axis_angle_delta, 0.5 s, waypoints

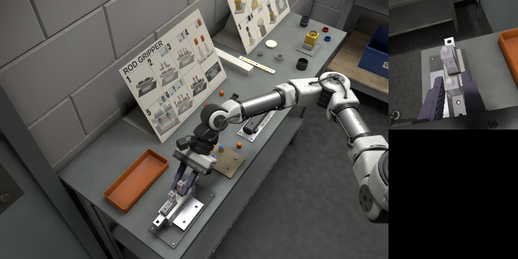R 607 324 994, -25 69 -68, 94 33 -1, 24. Base. Camera 199 556 1854, 51 -35 -78, -56 -83 0

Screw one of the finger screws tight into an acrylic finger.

position: 0.2 -0.9 6.1; rotation: -0.79 -0.06 -0.62 2.1; gripper: 2.4
base: 0.0 0.0 0.0
